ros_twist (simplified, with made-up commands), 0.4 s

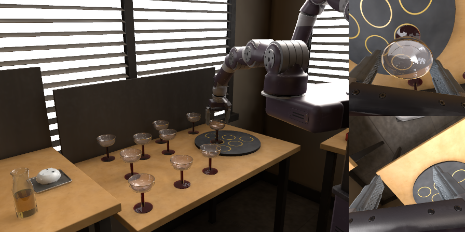R 383 -118 247, 1 0 -100, 0 100 0, 94. L 651 103 127, 17 -2 -99, 15 99 0, 94. Base. Camera -666 801 597, 91 -32 -28, -34 -94 -2

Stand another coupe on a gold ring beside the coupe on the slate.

right_twist: {linear: {x: 0.000, y: -0.001, z: 0.000}, angular: {x: 0.00, y: 0.00, z: 0.00}}
right_gripper: {position: 0.094}
left_twist: {linear: {x: -0.070, y: 0.059, z: 0.091}, angular: {x: -0.01, y: 0.01, z: 0.09}}
left_gripper: {position: 0.094}
cmd_vel: {linear: {x: 0.000, y: 0.000}, angular: {z: 0.000}}
